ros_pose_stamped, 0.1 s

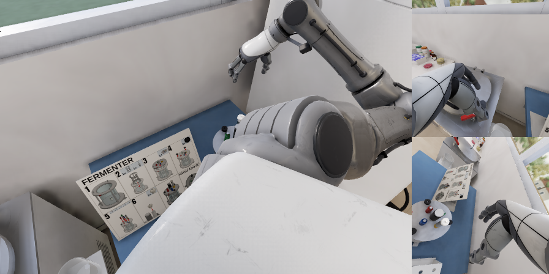R 204 -659 1212, 8 -28 -96, 83 55 -9, 89, tips 10 -1 134, 26 103 135, 7 103 135, -11 44 71. L 538 202 1123, 12 -56 -82, -98 -21 0, 18, tips 16 -27 122, 18 -75 123, 7 -47 80, -11 -43 71. Base. Head -64 52. Camera 85 -68 1613, 27 -55 -79, -90 -44 0
right_pose: {position: {x: 0.2042, y: -0.6591, z: 1.2120}, orientation: {x: 0.460, y: 0.876, z: -0.106, w: 0.102}}
right_gripper: {position: 0.0885}
right_thumb: {thumb_x: 0.0101, thumb_y: -0.0014, thumb_z: 0.1337}
right_index: {index_x: 0.0258, index_y: 0.1034, index_z: 0.1354}
right_middle: {middle_x: 0.0069, middle_y: 0.1033, middle_z: 0.1352}
right_ring: {ring_x: -0.0106, ring_y: 0.0439, ring_z: 0.0710}
left_pose: {position: {x: 0.5380, y: 0.2021, z: 1.1227}, orientation: {x: 0.741, y: -0.602, z: 0.232, w: 0.186}}
left_gripper: {position: 0.0178}
left_thumb: {thumb_x: 0.0158, thumb_y: -0.0270, thumb_z: 0.1224}
left_index: {index_x: 0.0176, index_y: -0.0748, index_z: 0.1233}
left_middle: {middle_x: 0.0070, middle_y: -0.0472, middle_z: 0.0800}
left_ring: {ring_x: -0.0106, ring_y: -0.0433, ring_z: 0.0712}
base: {forward: 0.0000, left: 0.0000, turn_left: 0.000}
head: {pan: -1.118, tilt: 0.908}

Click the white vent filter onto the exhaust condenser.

finished: true
